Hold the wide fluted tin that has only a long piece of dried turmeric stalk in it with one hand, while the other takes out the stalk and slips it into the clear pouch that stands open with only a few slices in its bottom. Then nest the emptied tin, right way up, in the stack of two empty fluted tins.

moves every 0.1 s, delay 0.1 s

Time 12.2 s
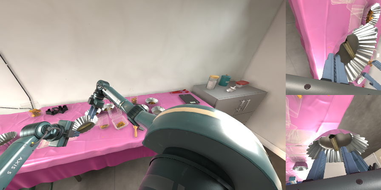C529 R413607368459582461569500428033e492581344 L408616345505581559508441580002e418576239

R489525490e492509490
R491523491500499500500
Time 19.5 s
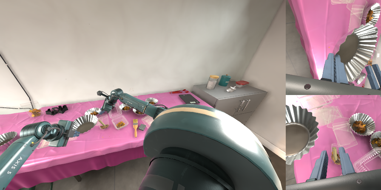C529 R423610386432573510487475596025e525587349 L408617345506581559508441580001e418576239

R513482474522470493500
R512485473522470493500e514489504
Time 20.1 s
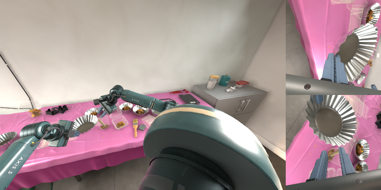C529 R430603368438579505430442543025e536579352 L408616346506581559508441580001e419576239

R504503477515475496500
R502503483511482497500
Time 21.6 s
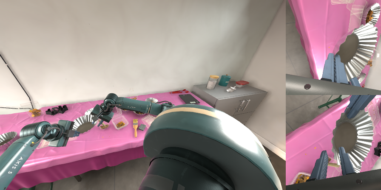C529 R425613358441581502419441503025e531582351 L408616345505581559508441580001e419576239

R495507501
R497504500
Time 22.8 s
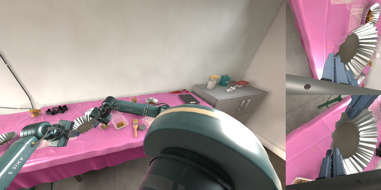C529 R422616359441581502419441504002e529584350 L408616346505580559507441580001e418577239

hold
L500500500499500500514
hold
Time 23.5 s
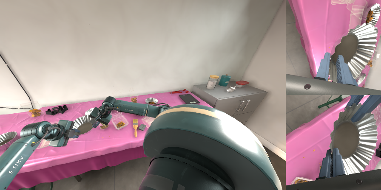C529 R422617358441581502419441503002e529584350 L408616346505581559507441581015e419576240

L498487491
L499478485
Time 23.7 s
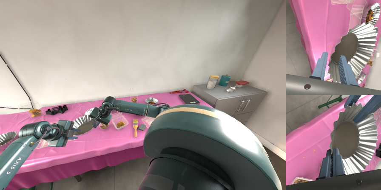C529 R422617358441581502419441503002e529584350 L408615345505581558508441581025e418576239

R504499501500501500500 L498469479500500500524
R510499504500504500500 L498461475
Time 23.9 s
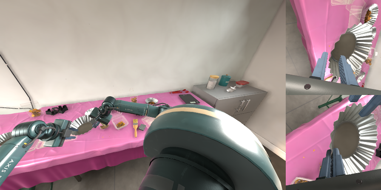C529 R422617359441581502419441503002e529584350 L407611341505581559508441580025e414577235

R521500509500509500500 L498458474e483496482
R535499514500514500500 L498460475500500499500
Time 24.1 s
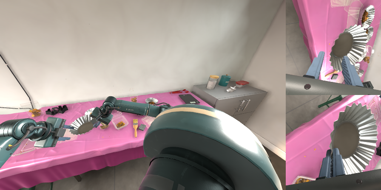C529 R424617359441581504419441505002e531583350 L407602336505581559508441580043e410576231

R548499519500519500500 L499469480
R556499523501524500500 L499479487
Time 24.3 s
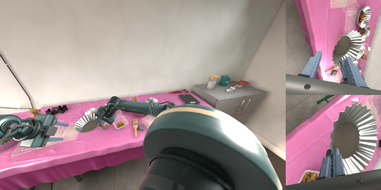C529 R432617362442581510420441514002e538581351 L406594330505581559508441580049e407575227

R558499524501525500500e547458499 L500489494
R556498525500525500500 L500496498
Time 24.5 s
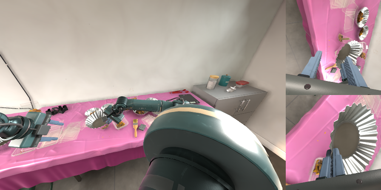C529 R444617368445581521424441528002e550573351 L406589327505581559508441580049e405573226

R553498525500524500500
R549498524501523500500e507414502
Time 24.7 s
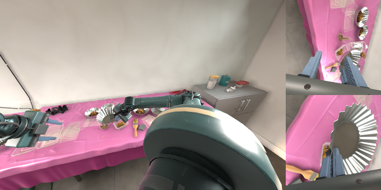C529 R457616373450581531431441542002e559561351 L406587326506581559508441580049e404573225

R549498525501523500500e498427497
R553498529500525501500e501448491
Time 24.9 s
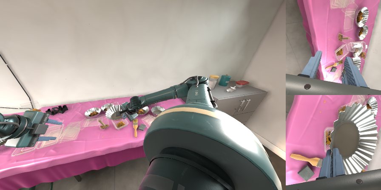C529 R468616378456581539439441553002e561542351 L406587326506581559508441580049e404573225

R557498532500528501500e503462489
R557497534500529500500
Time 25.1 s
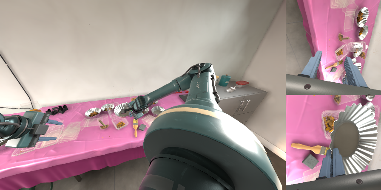C529 R478614380463581546450441563002e561528346 L406586322505581559507441581049e405571221

R556498535500528500500
R554500536501527500500
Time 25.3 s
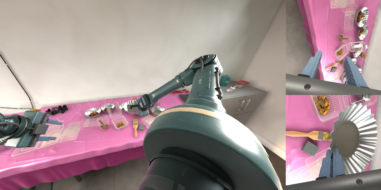C529 R491616392475581553465441573002e561523347 L406587327506581559508441580049e404573225

R552502536501526500500
R549506534500523500500
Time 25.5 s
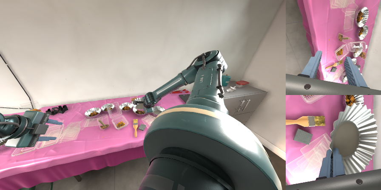C529 R504616400486581557481441579002e562521346 L406588327506581559508441580049e404573226

R546511532500520500500
R539516527501515500500
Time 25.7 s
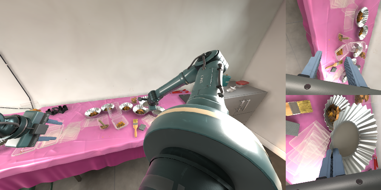C529 R514618408497581558496441581002e563521346 L406587327506581559508441580049e404573225

R531516522501511500500
R521513515500507499500
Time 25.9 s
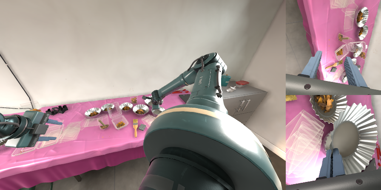C529 R523621414504581559506441581002e563524347 L406588327506581559508441580049e404573225

R512508509500504499500
R506504504
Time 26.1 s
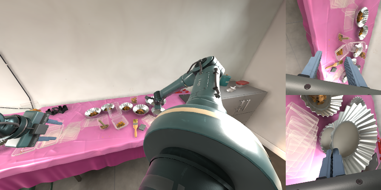C529 R528624418508581558511442580002e563527348 L406588327506581559508441580049e404573225

R502501501
hold
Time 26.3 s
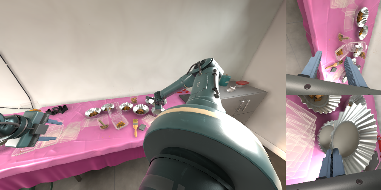C529 R530625419509581558512441580002e563528348 L406588327506581559508441580049e404573225

hold
R501504502
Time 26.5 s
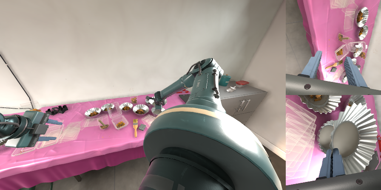C529 R530625419509581558512441580002e563528348 L406588327506581559508441580049e404573225

R503509503
R506517505
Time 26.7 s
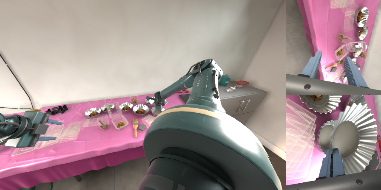C529 R530627419509581558512441580002e563529348 L406588327506581559508441580049e404573226

R507524507
R507529507
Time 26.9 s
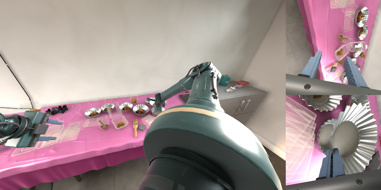C529 R531630420509581558512441580002e563531349 L406588327506581559508441580049e404573226

R506530505
R503526503
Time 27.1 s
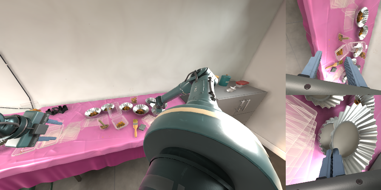C529 R533638422509581558512441580002e563537350 L406588327506581559508441580049e404573225

R501521501
R500515500
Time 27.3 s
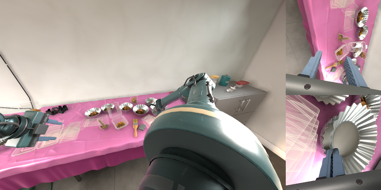C529 R534643422509581558512441580002e562543350 L406588327506581559508441580049e404573225

R500511499
R500506500
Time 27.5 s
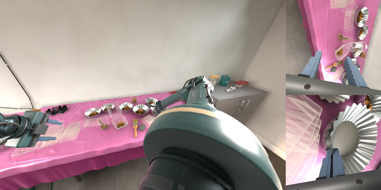C529 R534646422509581558512441580002e562546351 L406588327506581559508441580049e404573225

R500503500
R500501500
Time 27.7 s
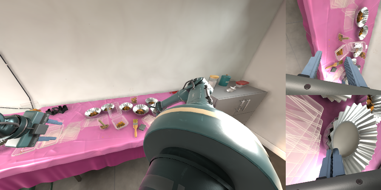C529 R534648422509581558512441580002e562548351 L406588327506581559508441580049e404573225

hold
R500500500
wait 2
